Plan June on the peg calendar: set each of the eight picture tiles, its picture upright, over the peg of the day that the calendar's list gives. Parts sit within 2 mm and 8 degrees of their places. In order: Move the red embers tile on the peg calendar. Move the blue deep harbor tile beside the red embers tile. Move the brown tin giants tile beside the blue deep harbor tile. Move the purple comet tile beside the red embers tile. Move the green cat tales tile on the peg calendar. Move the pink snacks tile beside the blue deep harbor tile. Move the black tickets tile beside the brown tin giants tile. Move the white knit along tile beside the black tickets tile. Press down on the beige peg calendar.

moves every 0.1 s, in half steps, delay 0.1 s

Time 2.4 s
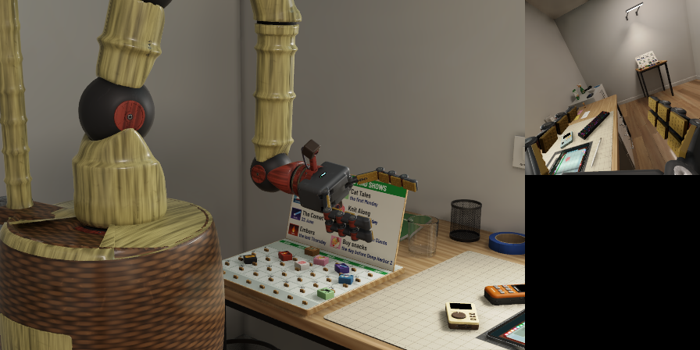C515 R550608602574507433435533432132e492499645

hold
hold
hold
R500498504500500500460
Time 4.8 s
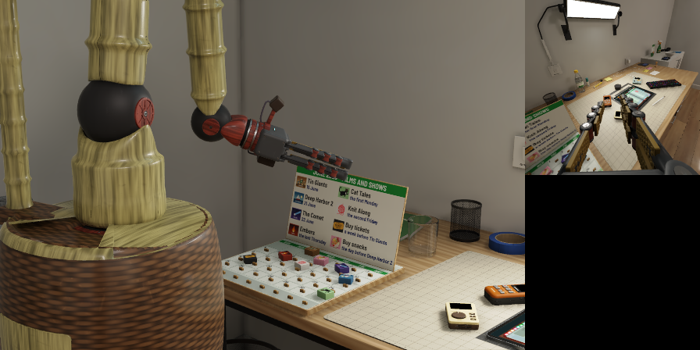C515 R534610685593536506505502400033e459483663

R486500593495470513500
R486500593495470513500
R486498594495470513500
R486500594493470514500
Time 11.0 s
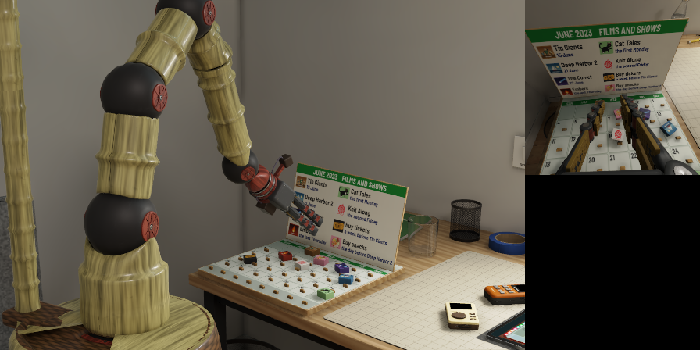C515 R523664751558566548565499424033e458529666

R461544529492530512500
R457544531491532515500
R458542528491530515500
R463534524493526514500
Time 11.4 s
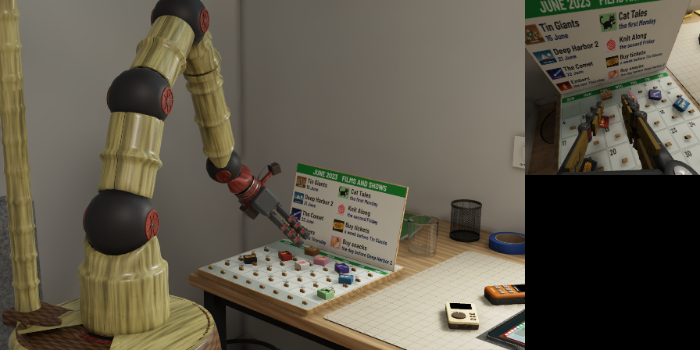C515 R515673758560573532547499412037e455534679

R470526516494520511500
R484512509498512505500
hold
hold
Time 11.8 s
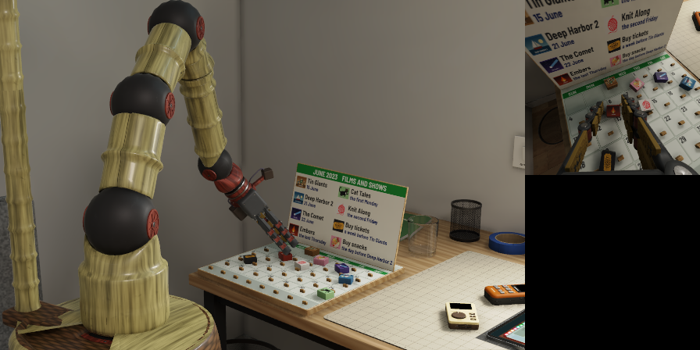C515 R510678761559578522536498407037e452538687

R501494497501500502500
R501496497
hold
R501498497
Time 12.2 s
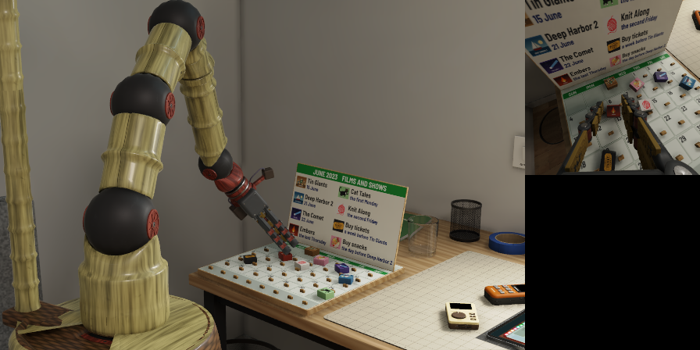C515 R510678761559578522536499407037e452538687

R503500497500496500500
R505504496500494500500
R505508496
R501514497
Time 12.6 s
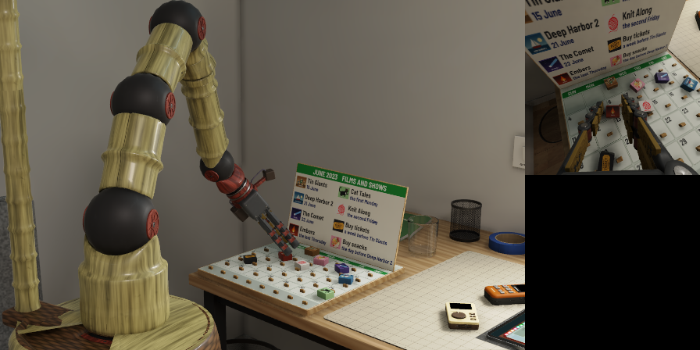C515 R511679761558578523538499408037e453538687

R499516498
R499514498
hold
R500500496
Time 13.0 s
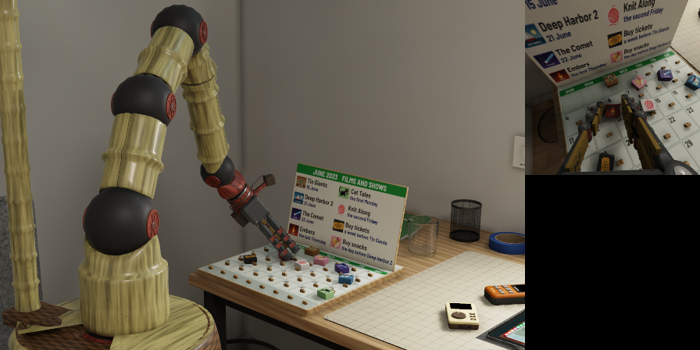C515 R511682761558578523538499408037e453540689

hold
R500498496500500500483
hold
R499498498
hold
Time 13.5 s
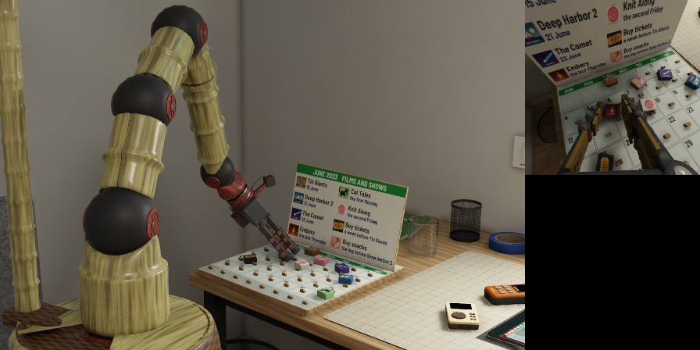C515 R511683761558578523538499408037e453541689

hold
hold
hold
R501498497
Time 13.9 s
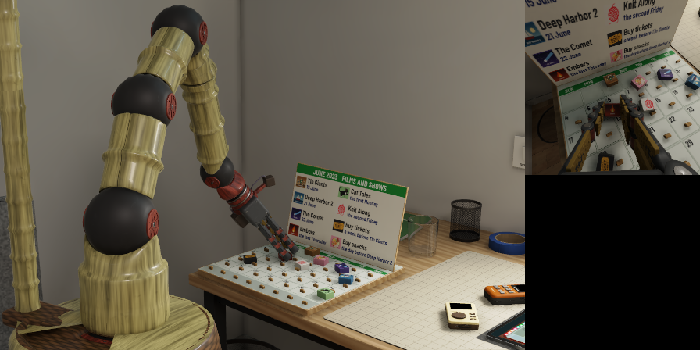C515 R511683761558578523538499408029e453541689

hold
hold
hold
hold
R501478497
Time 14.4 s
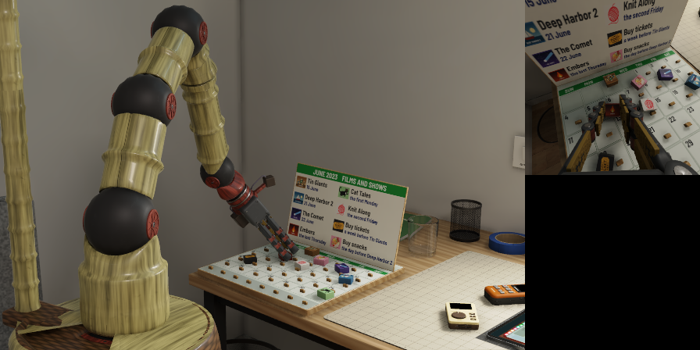C515 R511683761558578523538499408028e453541689

R500460496
R500452480502496499500
R500462462500492500500
R501474440500486500500
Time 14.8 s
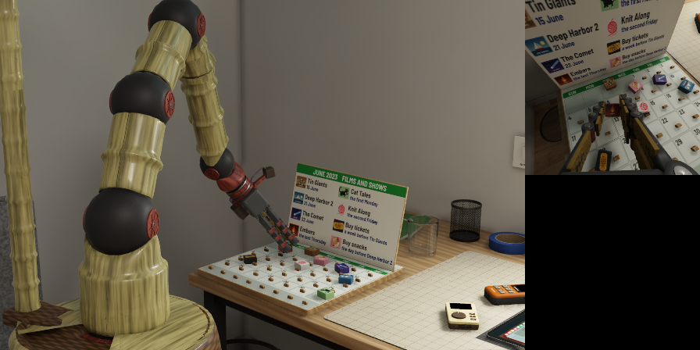C515 R511676759558578524540499408028e453536685

R501482425500482500500
R498490406500478500500
R497492398500478500500
R500498394498478501500
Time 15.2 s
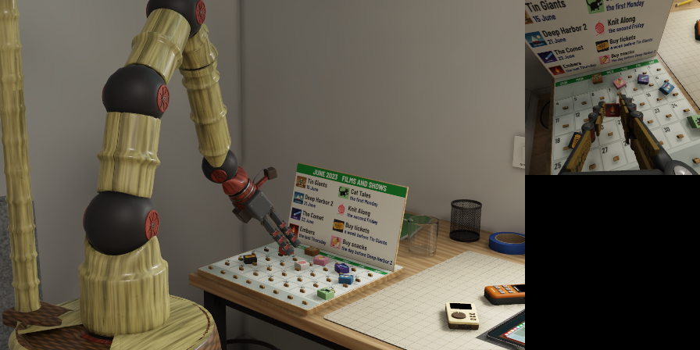C515 R510673743554578532552499415028e453529673

R499504397498476501500e512486431
R498510406500478500500
R497516418500482500500
R498518439498486501500
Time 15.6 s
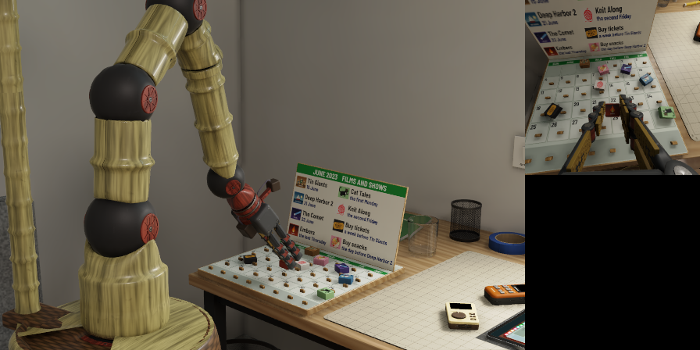C515 R510675723548578541565500424028e455526657

R500522456498490501500
R500514476
R499504489500498500500
hold
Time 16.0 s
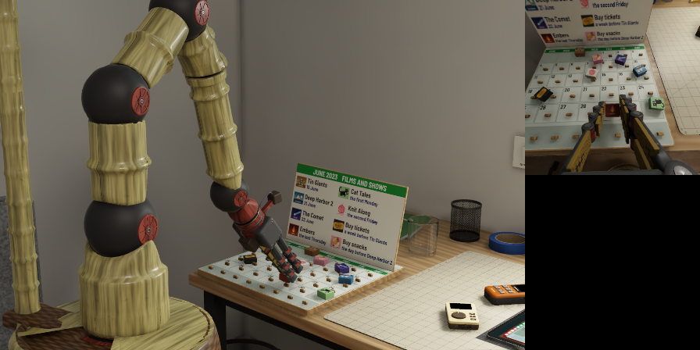C515 R509679715545578543570499428028e456528652

hold
R500502500
R498508501
R497512499
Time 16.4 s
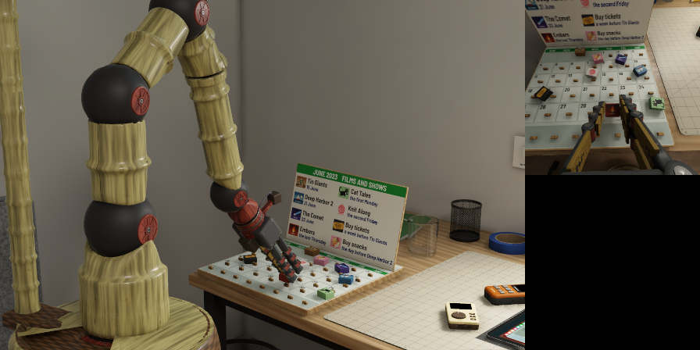C515 R509679715545578543570499428028e456528652

R498512496
R500512496
R501510497
hold
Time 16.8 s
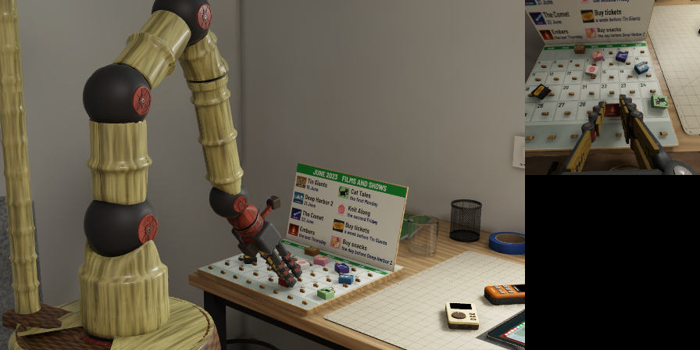C515 R509682715545578544570499428028e457530654

R502506499
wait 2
R501500497500500500510
R501500497500500500508
hold
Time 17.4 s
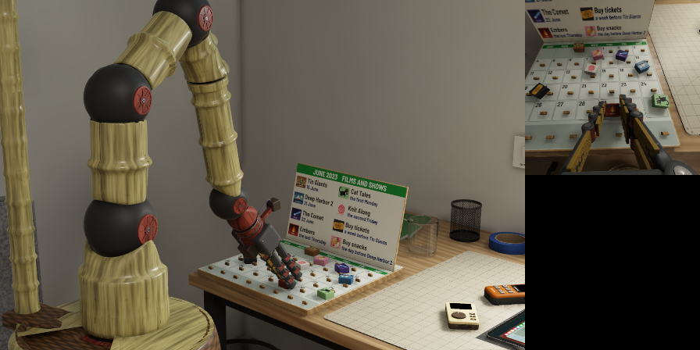C515 R509683715545578543570499428028e458530655

hold
hold
hold
hold
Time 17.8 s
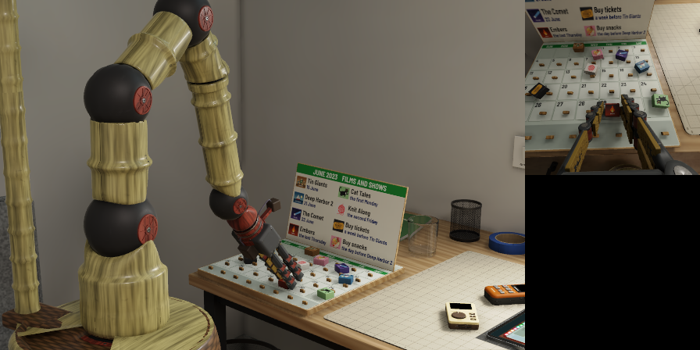C515 R509683715545578543570499428036e458531655

hold
R501478497
R502460499500500500496
R512452501502508499500
R518462501501518502500
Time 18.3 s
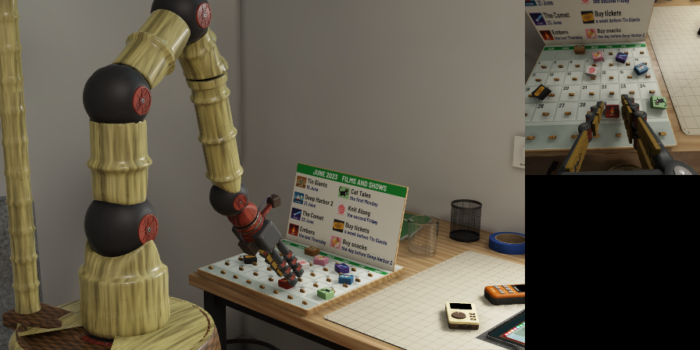C515 R509679716545578543570499428036e456528652

R529472506500528500500
R536482507500534500500
R538492507500538500500
R539492504500540500500
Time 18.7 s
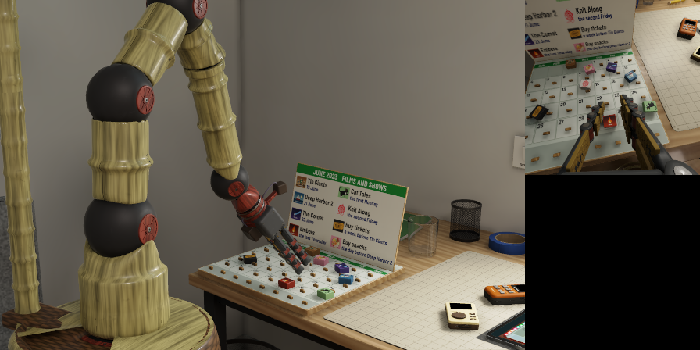C515 R515674717552578535556499417033e456525654

R539494504499540498500
R537496505501540497500
R538498507501540497500
R540496506500538500500
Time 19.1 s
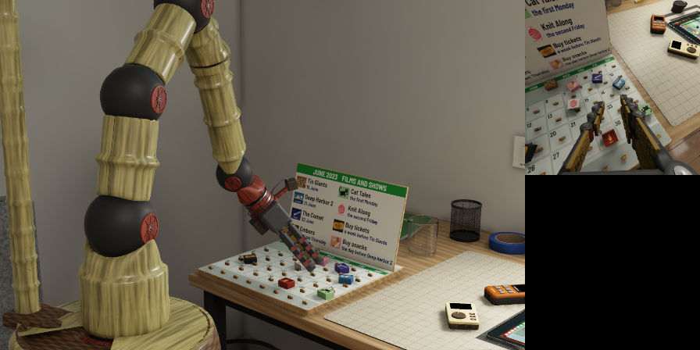C515 R523673718560578519531499405033e458526663

R540496506500538500500
R540496506500540500500
R538500507499540498500
R540504506499538498500
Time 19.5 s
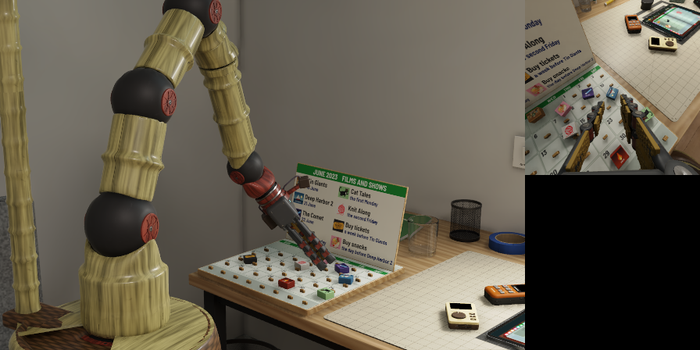C515 R531673720563578501503499400033e462529671

R540508506500538500500
R539512504502538499500
R533516505502532499500
R525518502499524498500
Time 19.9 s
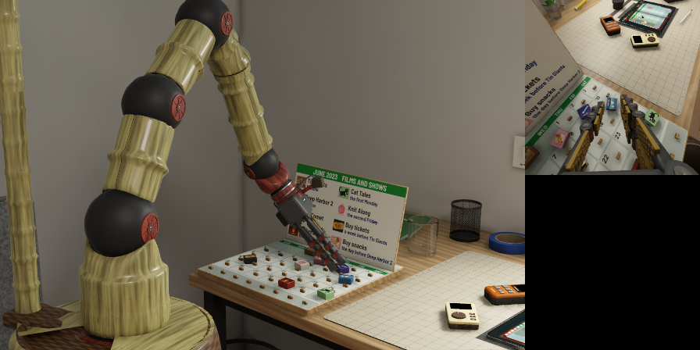C515 R539675722561578484476499403033e467536679

R516510501499514498500
hold
hold
R498496496
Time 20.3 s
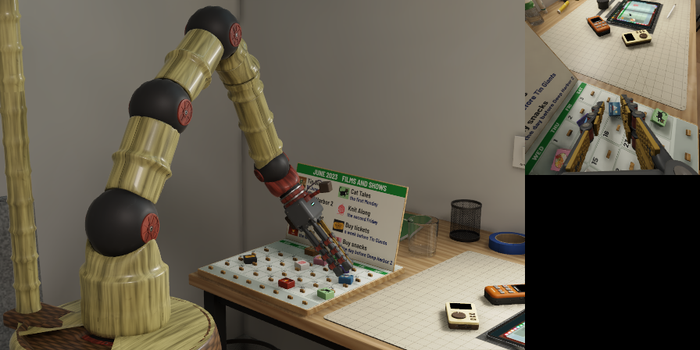C515 R543678723559577476464499407033e470541683

hold
hold
R500500496501500502500
R500504491
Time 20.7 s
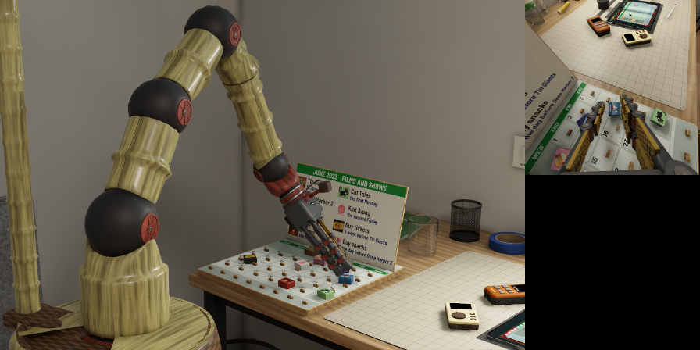C515 R543678723559577477465499406033e470541683

R500508491503498501500
R500514496
R499514498
R500512500
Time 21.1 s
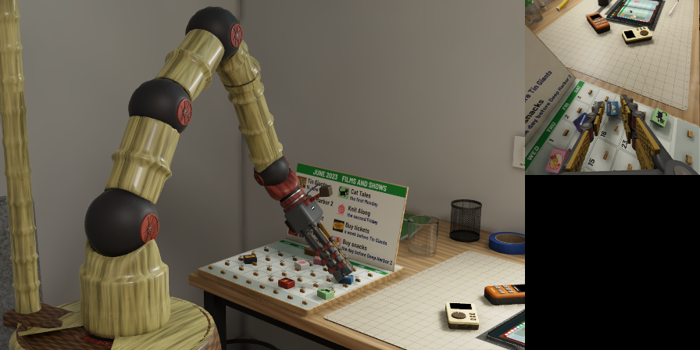C515 R543681722559578478465500406033e471541683

R500506500500500500500
R501500497
hold
R500496496500500500483
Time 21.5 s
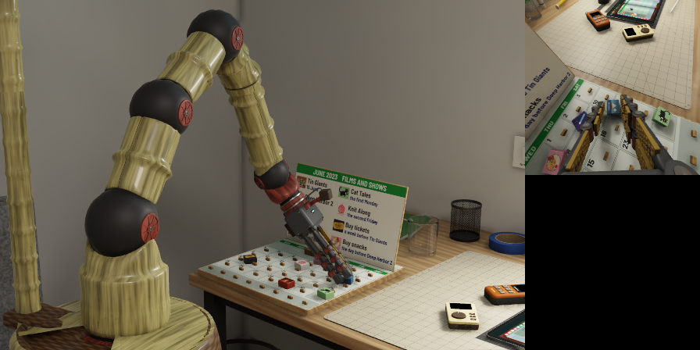C515 R543682722559578478465499406033e471543684

hold
R499498498
hold
hold
R501498497
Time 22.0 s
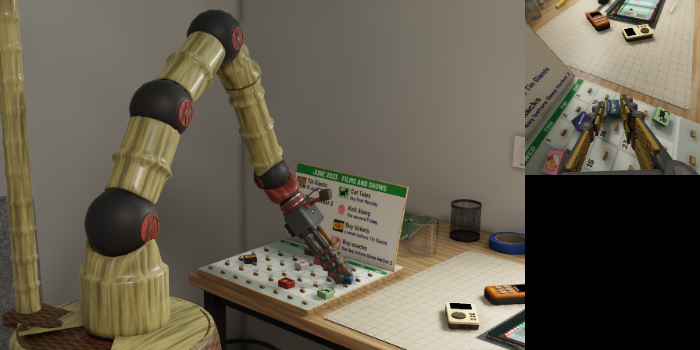C515 R543682722559578478465499406029e471543684

hold
hold
hold
hold
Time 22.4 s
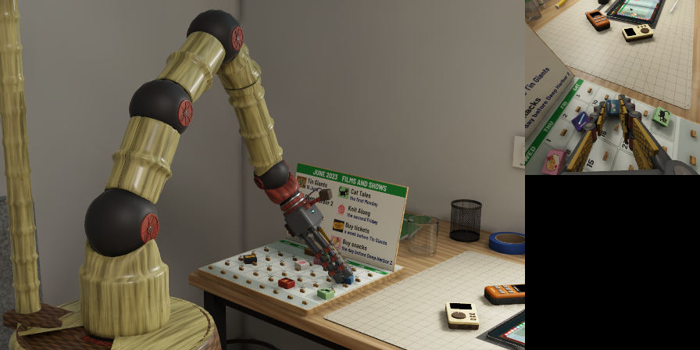C515 R543682722559578478465499406025e471543684

hold
hold
R501478497
R499460498
R496454500500492500500
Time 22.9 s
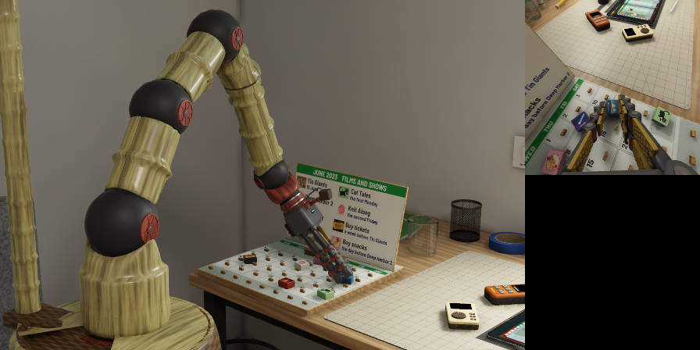C515 R543682722559578478465499406024e471542683

R491464500500482500500
R489474501500472500500
R487482500501466502500
R485490500501462502500
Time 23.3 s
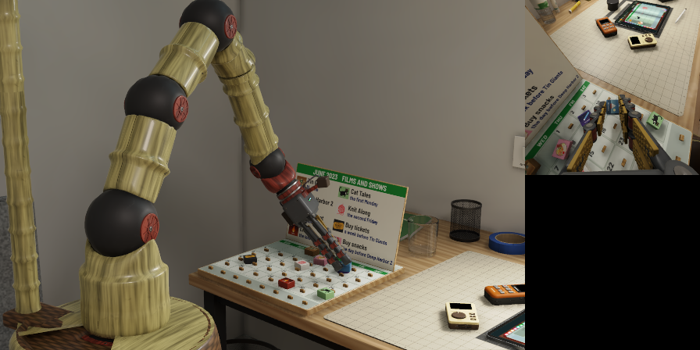C515 R541674722561578485476499403024e467536678

R485492500501460502500
R483494501501460502500
R483496501501462502500
R486496502501462502500
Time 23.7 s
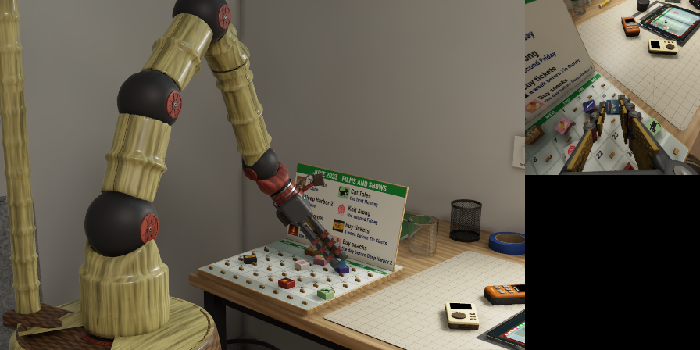C515 R538673723562579502504499400024e465531671

R487496501500460504500
R486496502500460504500
R485496500499462503500
R485498500501462502500
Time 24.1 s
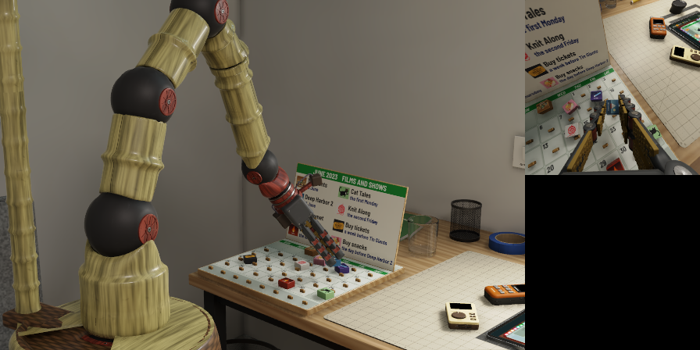C515 R535673724557580519532499405024e465528665

R486496502501460502500e507498472
R486496502499460503500
R486496502499462503500
R489498501501470502500
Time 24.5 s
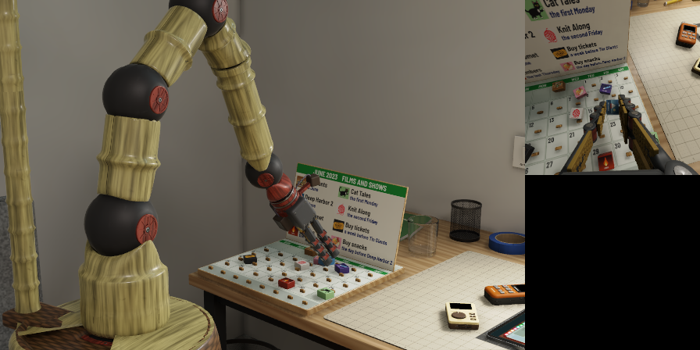C515 R531673725549581533557499418024e465527658

R491496500501480502500
R494496501500484500500
R495494503500484500500
R494496501500484500500
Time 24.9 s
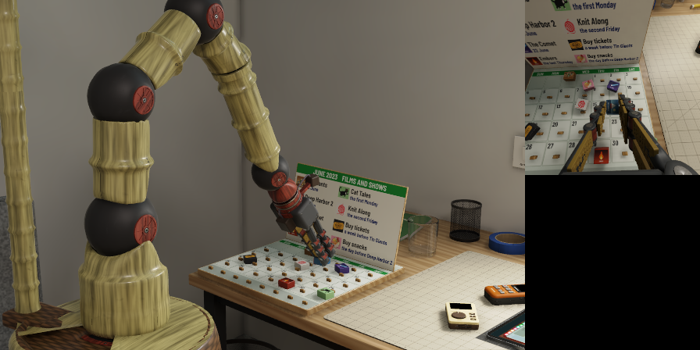C515 R529673725542581541570500429024e463530652

R495494498500486500500
R495494498502488499500
R495494498502488499500
R492498497500488500500
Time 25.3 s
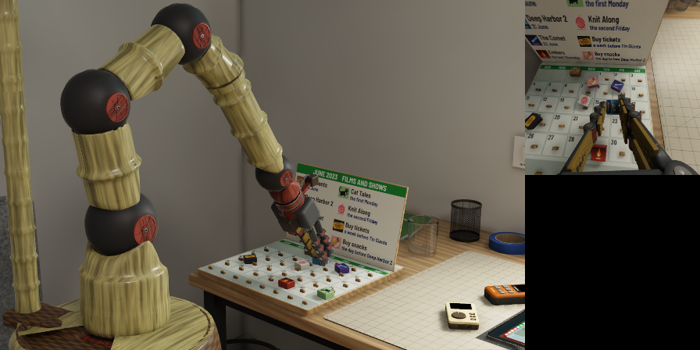C515 R528673726538581544577499436024e455539641

R493502499501488502500
R496500500501488502500
R494498501500486500500
R489496501502476499500
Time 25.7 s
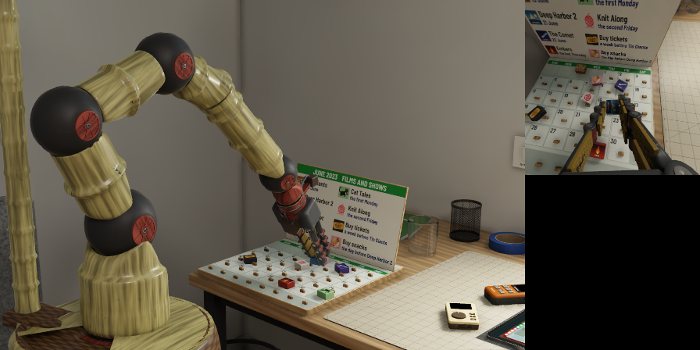C515 R527673726533581548582500443024e450550633

R486498502502466499500
R486496502502460499500e513508499
R486496502502460499500e520502504
R486498502503460501500
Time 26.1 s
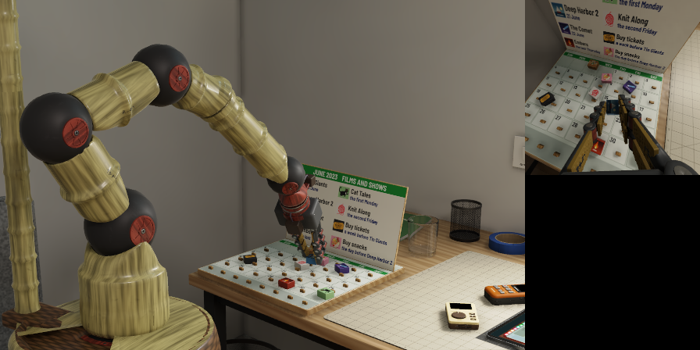C515 R525673727523581554592499461024e449554631

R484498503503460501500
R484496503502460499500
R486498502502462499500
R486498502503462501500
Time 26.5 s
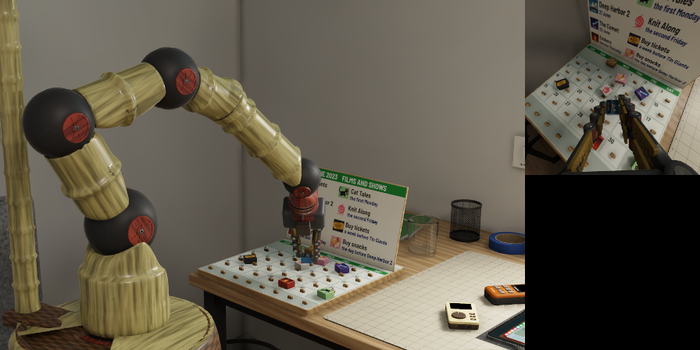C515 R522673728507580559599500489024e453555631

R486496502503460501500
R484496503503460501500
R484498503503462501500
R484498503503462501500
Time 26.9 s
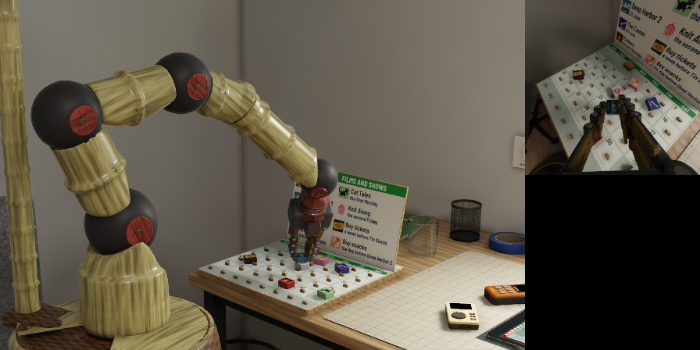C515 R518673729489579560599500517024e458558634

R485498505503460501500
R485500505502460499500
R485506505502462499500
R485508505501462502500
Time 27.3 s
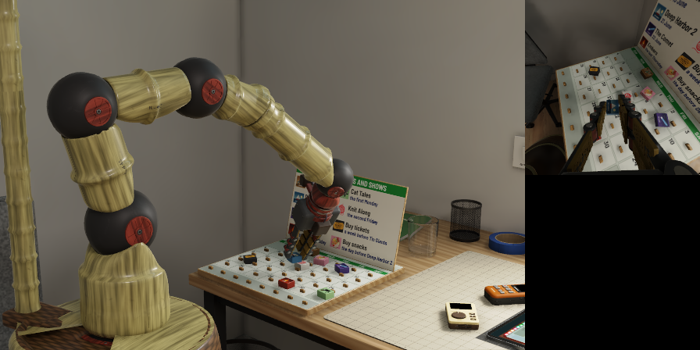C515 R515673730473578556590500544024e465561638

R485514505501462502500
R486520504500468500500
R488520503500476500500
R494510501502488499500
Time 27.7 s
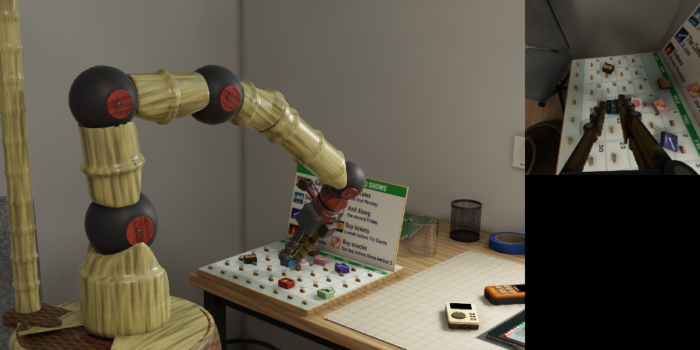C515 R513677731459578547575501566024e472565645

Re538460529
Re534456526
R499496498500500500500
hold
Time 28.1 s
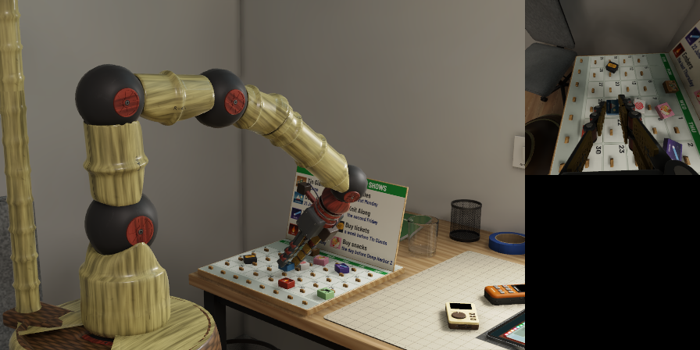C515 R512679731456578545572500570024e473567646

R497498499
R494502496
R491508495498498501500
R492512497
